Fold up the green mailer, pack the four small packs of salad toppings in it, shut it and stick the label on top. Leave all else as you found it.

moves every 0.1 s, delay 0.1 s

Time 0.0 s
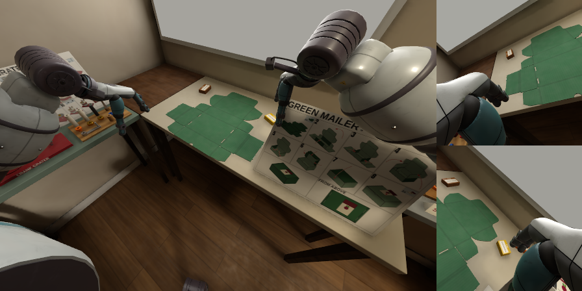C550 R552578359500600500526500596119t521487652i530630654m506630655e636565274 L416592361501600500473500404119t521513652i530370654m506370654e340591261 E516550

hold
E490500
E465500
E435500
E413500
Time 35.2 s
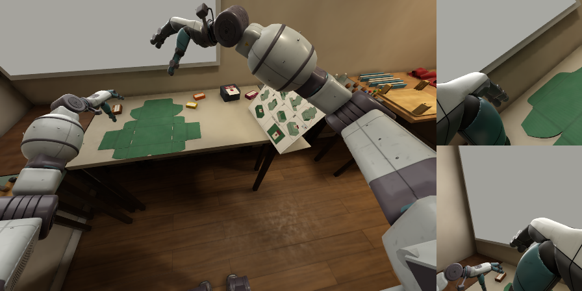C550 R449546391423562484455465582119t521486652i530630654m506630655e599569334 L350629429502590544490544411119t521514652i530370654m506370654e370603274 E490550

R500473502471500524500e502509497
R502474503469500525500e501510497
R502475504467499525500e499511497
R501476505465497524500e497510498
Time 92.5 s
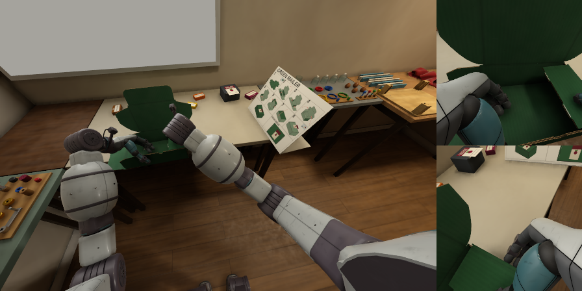C550 R454635371441575531579545541050t526516654i530585655m506586655e552638296 L412644358562578491523471407084t521498653i530391655m508397653e410648241 E490550

R495507501t496504499i500496499m499498499
Rt498506499i500492498m499495499
hold
hold
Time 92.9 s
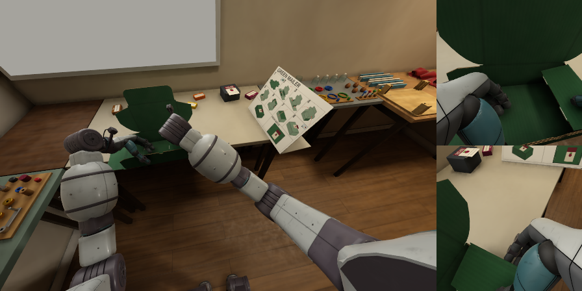C550 R454637370444577531581543539047t524519653i530585655m506587654e550638296 L413644358562578491523472407084t521498653i530391655m508397653e410648241 E490550

R495505501499502497500t499507499
R494507501498503495500e492493509
R491507500498503495500e506477530
R494509500497504495500e520461548
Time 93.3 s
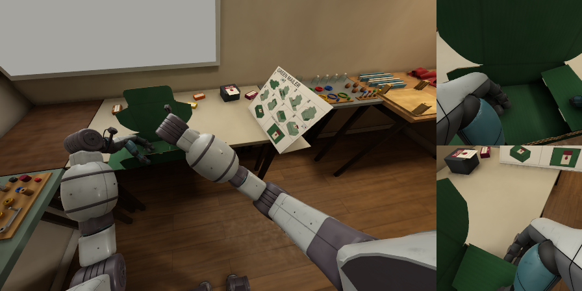C550 R454637370449580532584540536044t523520653i530584654m506586654e548636298 L412644358562578491523472407084t521498653i530391655m508397653e410648241 E490550

R495512501498504494500e519457548
R496514502499503494500e511462538
R496512502499503495500t501503501i499496500e506467530
R498511502499503495500e502470525
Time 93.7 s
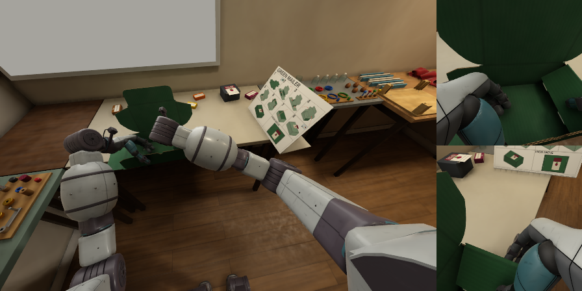C550 R453640370458584535589532531040t523523653i530583654m505585654e555620316 L412644358562578491523472407084t520499653i530391655m508397653e410648241 E490550

R498510503498503496500e499477518
R498509503497502497500t501507499i500493499m500495500e498484512
R498508502497502498500t501509499i500493499e498488509
R499507502497502499500t501510499i500493499m501495500e498490508
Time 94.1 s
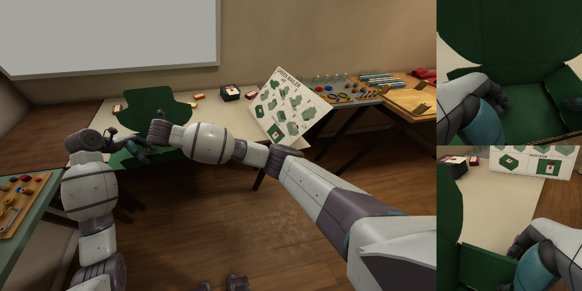C550 R454643371464586536593527526037t524524653i530580654m505583654e555610324 L413644358562578491523472407084t521499653i530391655m508397653e410648241 E490550

R498508503497502499500t501510499i500494499m500496499e497492506
R498508503497502499500t501511498i500492498m500495499e497494504
Rt501512498i500492498m500494499e497497502
R497506502i499492498
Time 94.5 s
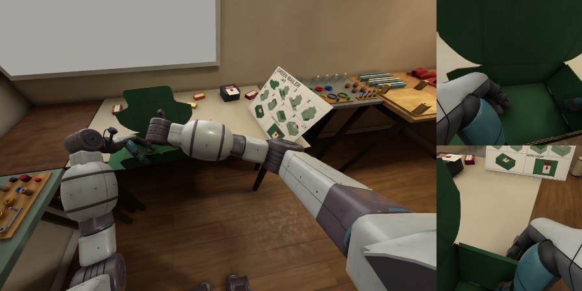C550 R454645371467588535594526522029t524528653i530576654m506579654e555606327 L413644358562578491523472407084t521498653i530391655m508397653e410648241 E490550

Rt502512498i499492498
hold
Rt502514497i500492497m500495498
R497504501
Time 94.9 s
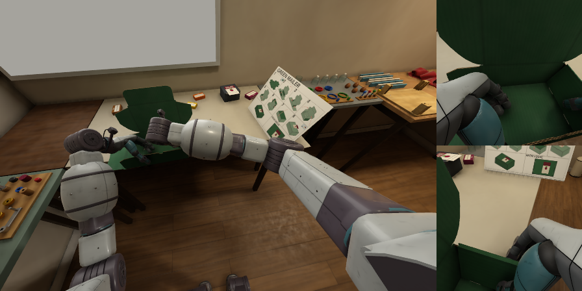C550 R455645372468588535594526522026t524529653i529575654m506578654e555606327 L412644358562578491523472407084t520498653i530391655m508397653e410648241 E490550

R497502502t503515497i500491497m500494498e500497502
R497500502e501494504
R498499501t503516496i500490497e501494504
R499499502
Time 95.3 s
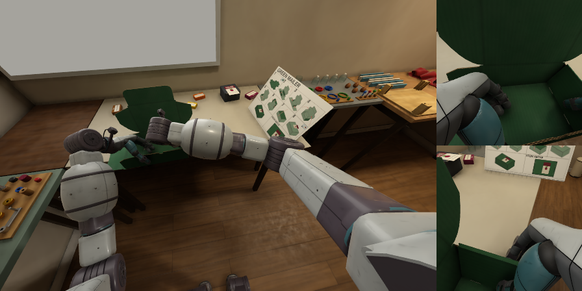C550 R455644371468588534594526522025t524531653i530575654m506578654e555605328 L413644358562578491523472407084t521499653i530391655m508397653e410648241 E490550

R500499502t503520495i499486496m501491497
hold
R501500502t504522495i500485496m500490497
Rt504523494i500485495
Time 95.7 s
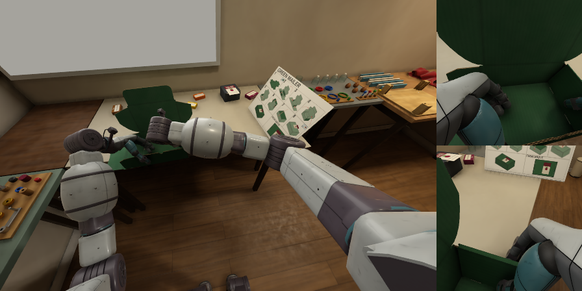C550 R455644372468588534594526522023t524531653i529573654m506576654e556604329 L413644358562578491523472407084t521499653i530391655m508398653e410648241 E490550

R500500501
Rt505525493i499485494m501491496
hold
Rt505526492i500484494m501490496
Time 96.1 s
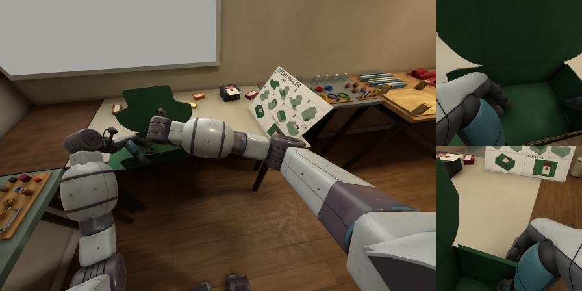C550 R455644372468588534594526522021t524532653i529572654m506575654e556604329 L413644358562578491523472407085t521499653i530391655m508398653e410648241 E490550

hold
Rt505527491i500483493
R500499500t505528491i500482493m500490496
hold
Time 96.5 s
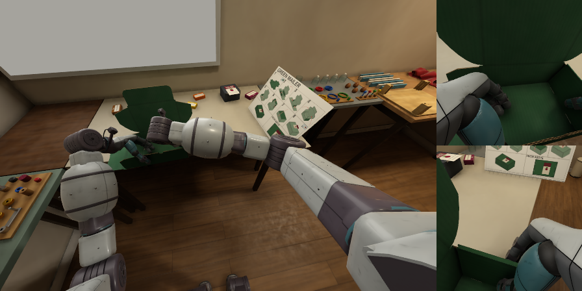C550 R455644372468588534594526522020t524533653i529572654m506575654e556604329 L413644358562578491523472407085t521499653i530391655m508398653e410648241 E490550

hold
hold
R500499501
R500497501e502496502
R500496501e502494503
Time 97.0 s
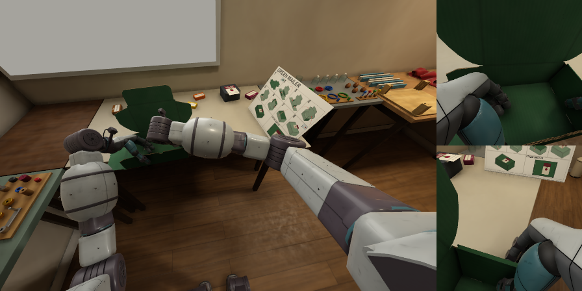C550 R456644372468588534594526522020t524533653i530571654m506574654e556604329 L413644358562578491523472407085t521499653i530391655m508398653e410648241 E490550

R501496501t506529491e502495503
R501499501499501501500e503498502
R502499501e503500501
hold
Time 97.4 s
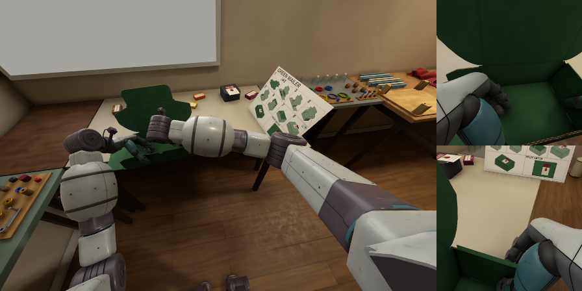C550 R456643372468588534594526522019t524533653i530571654m506574654e557602330 L413644358562578491523472407085t520499653i530391655m508398653e410648241 E490550

hold
R502499502
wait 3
R502499501502500501500 Lt501493501i500502500m497497502
R502499500504499501500t507530490 Lt501489501i500504500m497499502
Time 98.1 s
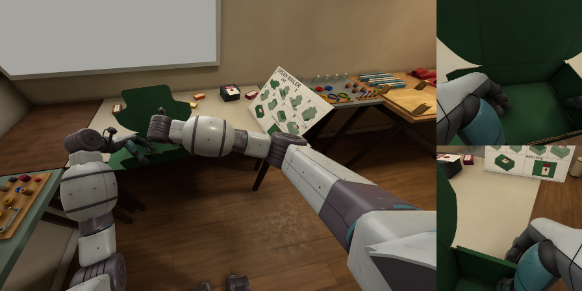C550 R456643372467588534594526522019t524532653i530570654m506574654e557602330 L413644358562578491523472407085t520499653i530391655m509398653e410648241 E490550

R501500500505498501500 Lt502484501i500507500m497500501
R501501501504498501500
R501501501504498501500 Lt501490501i500501500m497500502
R500500500505498502500 L503510499t501495501i500497500m497499502
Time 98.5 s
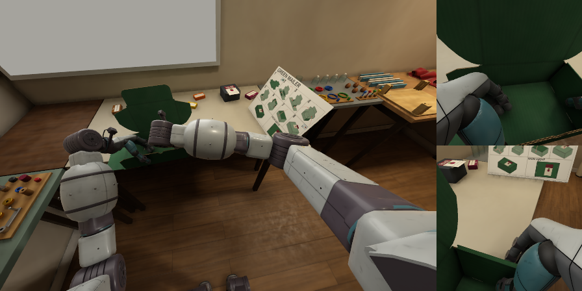C550 R456643372466586539593525527019t526532653i530570654m506573653e558602330 L413644358562578492523472407077t521494653i530397655m508397652e410649241 E490550

R500500500505498502500 L503498498t500497501i500496500
R500501500505498501500 L504483498t501497501i500496500m497498502
R499501500503499501500 L504468499497502499500t501497500i500500499m499502501e483489514
R500501499t502527491i499485494m500496498 L502459500500506501500t500500499i500499499m500496500e460480508
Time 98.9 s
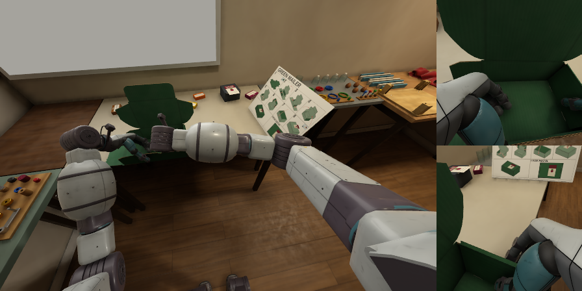C550 R456643371464582544592524531018t528533653i530571654m506571653e561602329 L414638356563577489522469407078t521492654i530393655m506395654e410648242 E490550

Rt501523493i499487495m500497499 L501464503506515504500t500501500e450474507
Rt501525492i499485494 L501476506508519505500i500498500e464478510
Rt502527491i499484493m501495498 L501491505505512503500e486490507
Rt502525492i499485494
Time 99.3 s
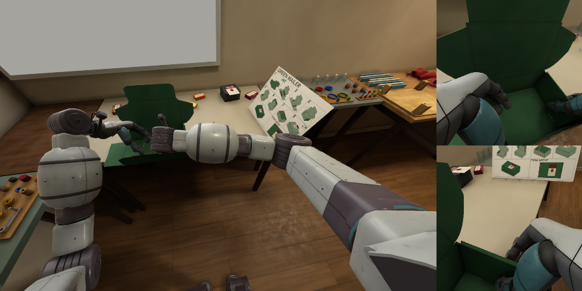C550 R456643371464582544592524531018t528533653i530571654m506572653e561602329 L414626358555582484506477403080t521493654i530392654m506392654e394639246 E490550

Rt502528491i499483493
Ri500483493
Rt501526492i500484494
R500500500500500500500t501526491i500483493 L500500500500500500500
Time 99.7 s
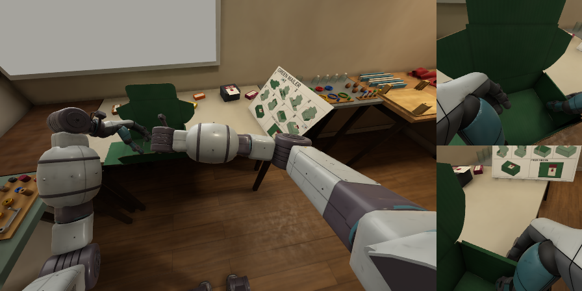C550 R456643371463582544592524531017t527534653i529571654m506572653e561602329 L414626358555582484505478403080t521493654i530392654m506392654e393639247 E490550

L501498501501502501500
R500500499t502528491i500482493 L502496502502506502500
L502493505506515505500
Rt501526491i500483493 L502490510511524508500
